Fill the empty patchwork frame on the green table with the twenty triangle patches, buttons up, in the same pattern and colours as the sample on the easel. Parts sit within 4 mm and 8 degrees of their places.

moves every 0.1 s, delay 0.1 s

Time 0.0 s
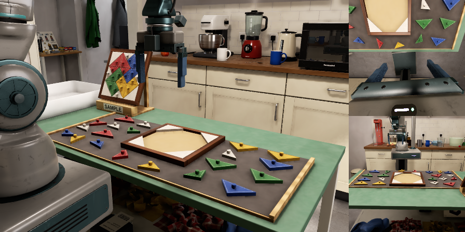C517 R492539446500600500586500449110e442434390

hold
B505500501
B518500505
B534500510
B544501513
B544501512
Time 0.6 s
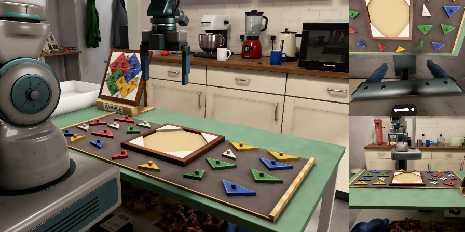C517 R495539456500600500587500451110e445434396

B534500509
B517500503
hold
hold
hold
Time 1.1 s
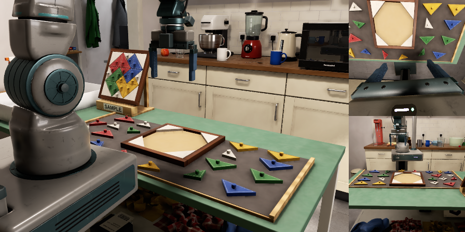C517 R499539467500600500588500453110e452435409

hold
hold
hold
hold
R498504507500501500460
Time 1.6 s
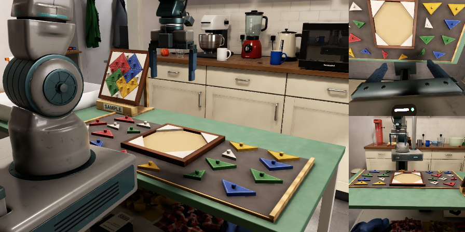C517 R499539467500600500588500453110e452434409

R495510515500503500460
R492518527500506500460
R489524537500508500460
R486530546500510500500
R484533553500511500500
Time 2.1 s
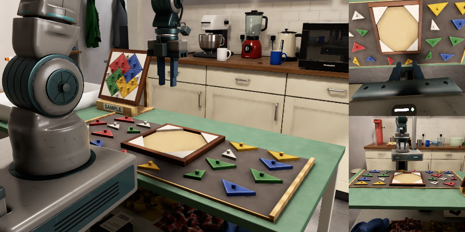C517 R495548480500600500583500444030e456437417

R483535555500512500500
R483535555501512500500
R484535555501512499500
R484535555501512499500
R483536555501512500500
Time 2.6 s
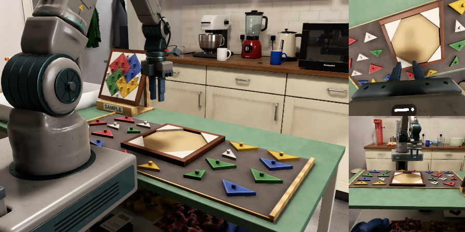C517 R484566509500600499569499427030e461449443

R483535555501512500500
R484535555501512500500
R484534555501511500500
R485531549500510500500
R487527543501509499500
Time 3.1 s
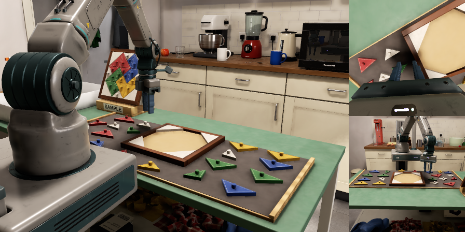C517 R474585538500600499552500414030e458470468

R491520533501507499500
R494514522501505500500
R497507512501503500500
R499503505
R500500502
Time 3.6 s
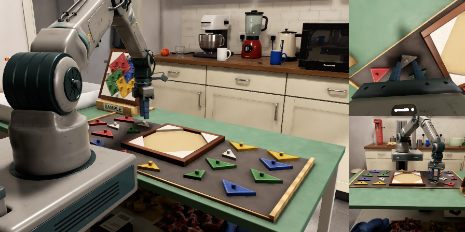C517 R470594550500600500543500410030e454485479

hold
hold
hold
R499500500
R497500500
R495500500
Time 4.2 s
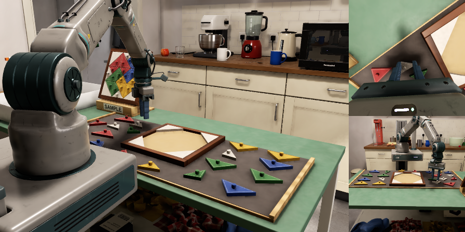C517 R469594551500600500543500410030e454486479

R494500501
R495500501
hold
hold
hold
hold
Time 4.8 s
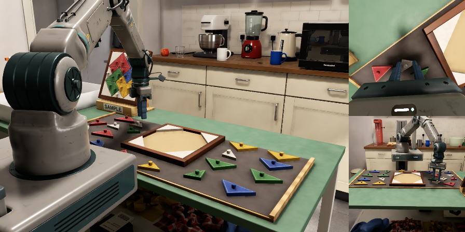C517 R467594551500600500543500410030e453486479

R496499514
R493499530
R491501542
R491501545
R491500537
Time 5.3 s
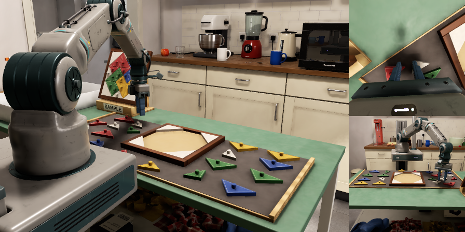C517 R464594564500600500543500410030e452496484

R494500524
R497500511
hold
R500500501
hold
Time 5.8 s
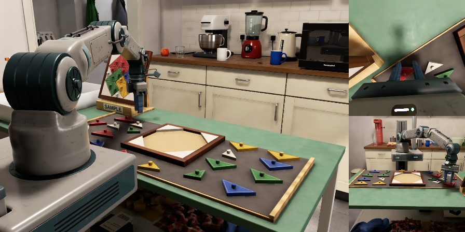C517 R461594573500600500543500410030e450512488

hold
hold
R501501485
R502502469
R502501457
R502503451
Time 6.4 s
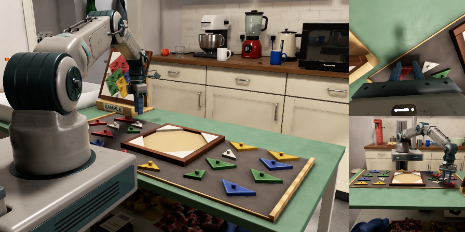C517 R462595567500600500543500410030e450502486

R501506459
R501509477
R500512492
R500512498
R500508499
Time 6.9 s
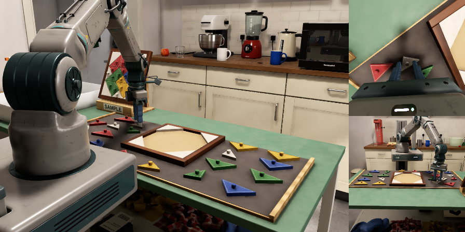C517 R463598551500600500543500410030e451487480

R500504500500500500470
R500502500
hold
hold
hold
R500496500
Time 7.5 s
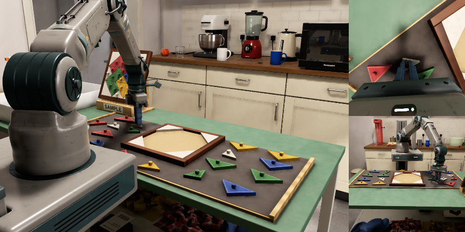C517 R463601551500600500543500410010e451489481

R500489500
R503481496500498500500
R508476490500494500500
R516477481500487500500
R523481473500481501500
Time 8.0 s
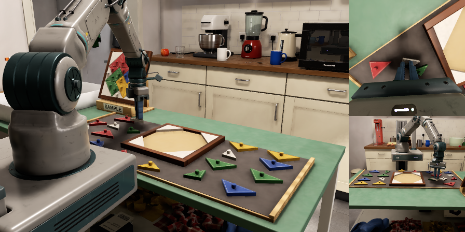C517 R465592548500600500549500413010e452483478

R531487464499475501500
R536493458499471500500
R538497455499468500500
R538499454499468500500
R539500454500468500500
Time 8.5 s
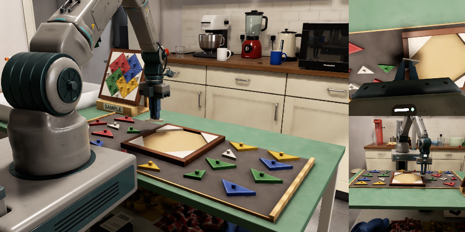C517 R484588528500600500585500448010e465470466

R539500454500468500500
R539500454499467500500
R539500454499467500500
R537500456500469500500
R534502459500471500500
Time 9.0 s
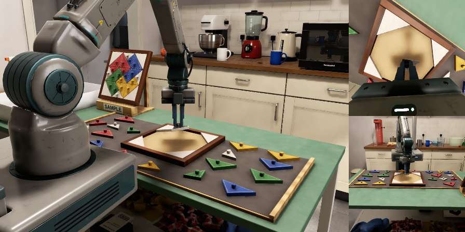C517 R505587504500600500600500505010e483464451

R529504466499476500500
R522506474499481500500
R515507482500487500500
R509508489500493500500
R504506495500497500500
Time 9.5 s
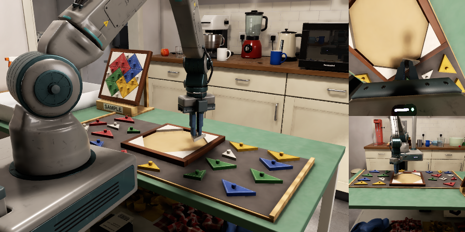C517 R518590490500600500592500540010e494463439

R501504499
R500502500
hold
hold
R500500500
R500505501
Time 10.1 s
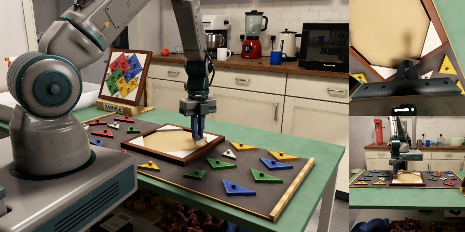C517 R519592490500600500591500541010e495465439

R500510502
R500512502
R500511501
R501509499
R502506498
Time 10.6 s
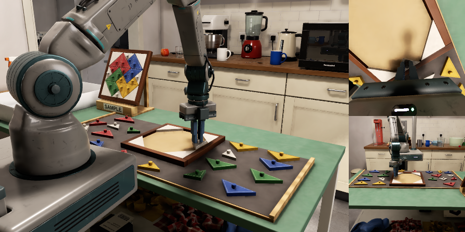C517 R519596490500600500591500541010e497468442

hold
R501502499500500500514
hold
R500501500
hold
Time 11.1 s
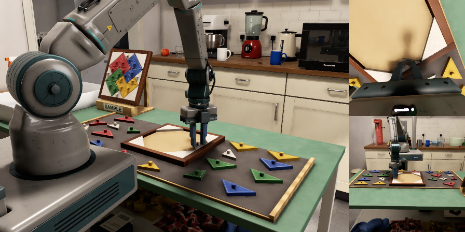C517 R520598490500600500591500541024e498469442

R500499500
R500493500
R500486499
R504484494500502500500
R509486487500504500500
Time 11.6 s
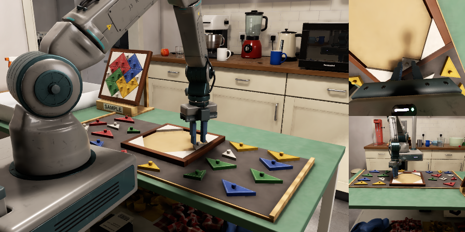C517 R520596490500600500591500541024e497467441

R516489478500507500500
R523491469500510500506
R529495461500513500500
R533498456500514500500
R534499454500515500500
